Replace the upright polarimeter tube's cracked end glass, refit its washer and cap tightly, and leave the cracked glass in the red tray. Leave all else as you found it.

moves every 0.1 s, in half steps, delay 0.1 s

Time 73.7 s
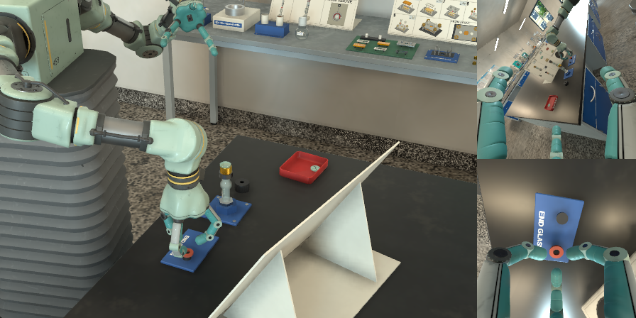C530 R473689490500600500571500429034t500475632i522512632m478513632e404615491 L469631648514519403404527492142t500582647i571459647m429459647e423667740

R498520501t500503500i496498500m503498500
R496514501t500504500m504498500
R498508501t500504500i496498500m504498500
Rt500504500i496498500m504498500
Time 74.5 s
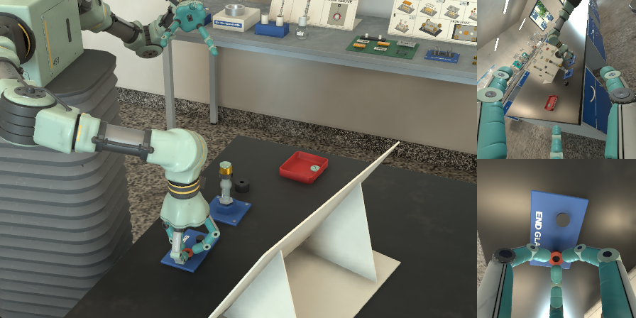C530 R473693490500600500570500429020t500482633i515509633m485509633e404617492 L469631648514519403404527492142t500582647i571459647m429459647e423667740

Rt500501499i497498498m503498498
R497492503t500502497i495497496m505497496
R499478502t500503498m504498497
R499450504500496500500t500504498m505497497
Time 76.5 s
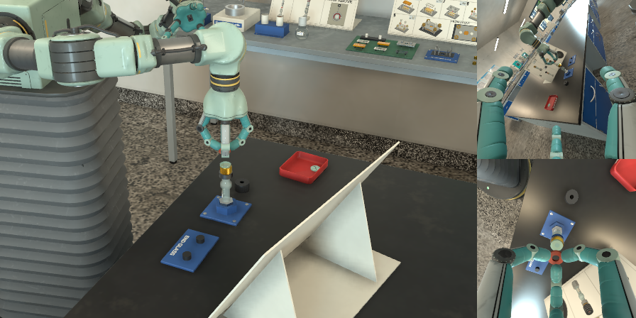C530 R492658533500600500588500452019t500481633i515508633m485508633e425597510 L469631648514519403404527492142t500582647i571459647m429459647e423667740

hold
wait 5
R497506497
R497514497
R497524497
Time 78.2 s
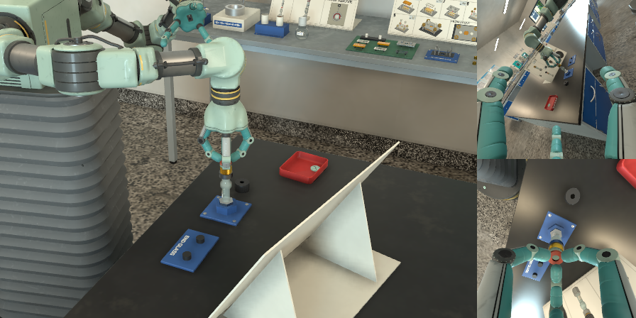C530 R493665533500600500588500452019t500481633i515508633m485508633e426601509 L469631648514519403404527492142t500582647i571459647m429459647e423667740

Rt500499500i501500500m499500500
Rt500497500i502501500m498501500
Rt500496500i503502500m496502500
Rt500494500i506504500m494504500
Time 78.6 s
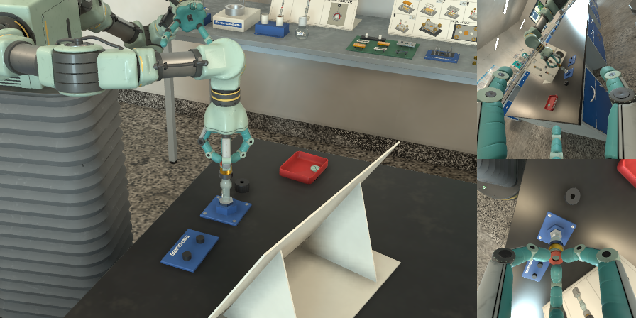C530 R493666533500600500588500452021t500480633i516509633m484509633e426602509 L469631648514519403404527492142t500582647i571459647m429459647e423667740

Rt500494500i507504500m494504500
hold
Rt500498500
hold
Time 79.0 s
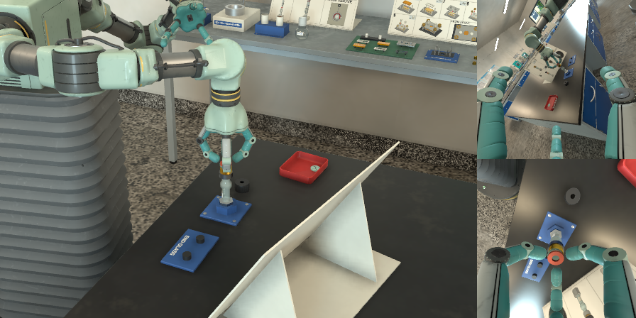C530 R493666533500600500588500452035t500474633i522513633m478513633e426602509 L469631648514519403404527492142t500582647i571459647m429459647e423667740

R498490499
R498476499
R504458513t500494500i506503501m493504501
R511444538500496500500t500494501
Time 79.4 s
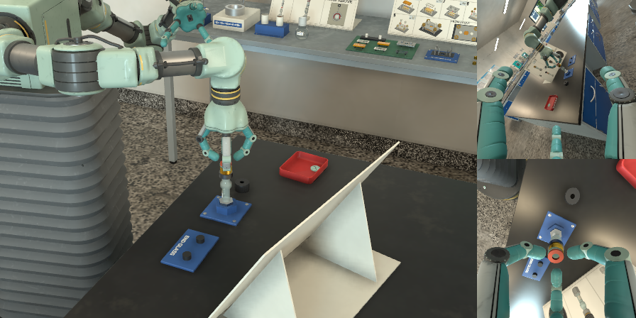C530 R493663533500600500588500452038t500473633i524514633m477514633e426600510 L469631648514519403404527492142t500582647i571459647m429459647e423667740

R524452570500492500500i505503501
R535474600500488500500
R539518607500486500500t500499500
R534564594500486500500
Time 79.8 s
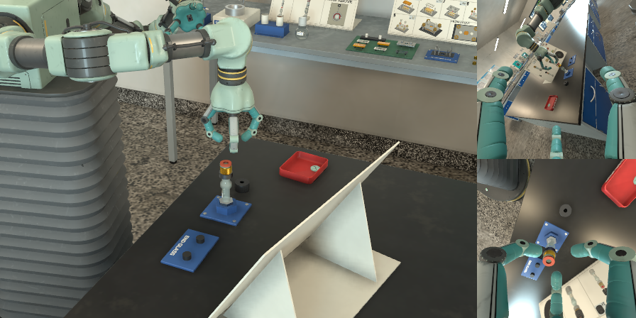C530 R498658546500600500590500457050t500467634i528516634m471517634e433597518 L469631648514519403404527492142t500582647i571459647m429459647e423667740

R524600568500486500500
R512616542500488500500
R505612526500490500500
R502596514500490500500
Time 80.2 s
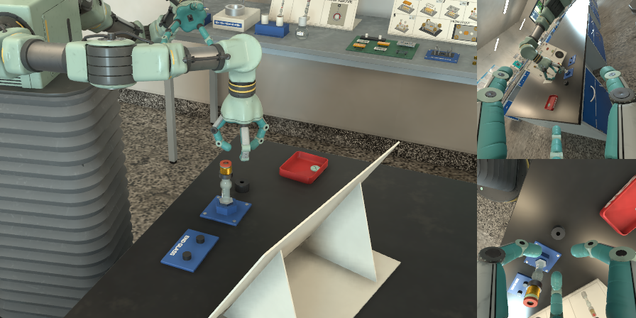C530 R501675555499600500593501463050t500467634i528516634m471517634e438607524 L469631648514519403404527492142t500582647i571459647m429459647e423667740

R501574510
R500552506
R499532504
hold
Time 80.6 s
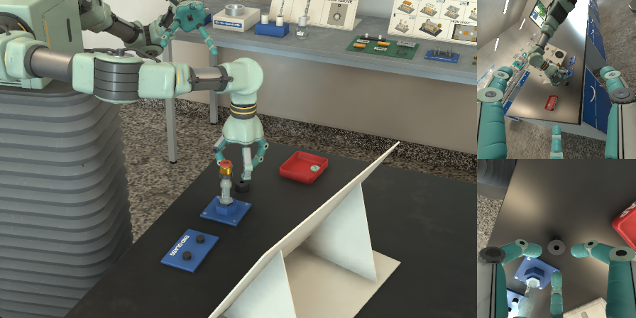C530 R502686557499600500594501466050t500467634i528516634m471517634e440613526 L469631648514519403404527492142t500582647i571459647m429459647e423667740

hold
R498500499
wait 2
R498510499
R496522499
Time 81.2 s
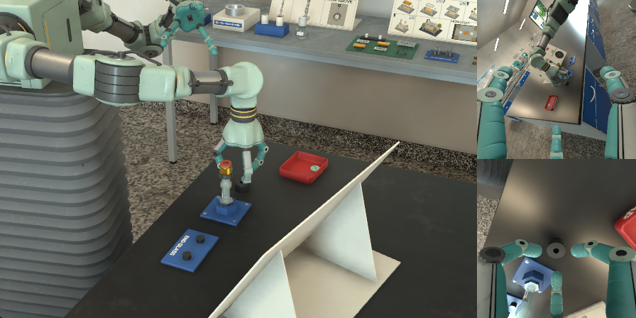C530 R502687557499600500594500466050t500467634i528516634m471517634e440614526 L469631648514519403404527492142t500582647i571459647m429459647e423667740

R496534499
R496538499
R498534499
R498530499t500504499i497498499m504497499
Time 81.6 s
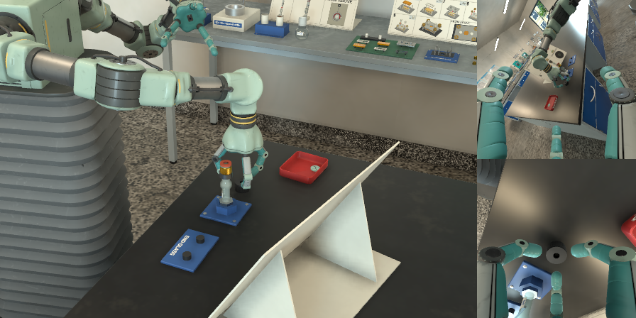C530 R502692557499600500594501466050t500467634i528516634m471517634e440618526 L469631648514519403404527492142t500582647i571459647m429459647e423667740

R498520499t500505499i496498499m505497499
R498512499i496498499
R498506499i495497499m505497499
Ri495497500m505497500
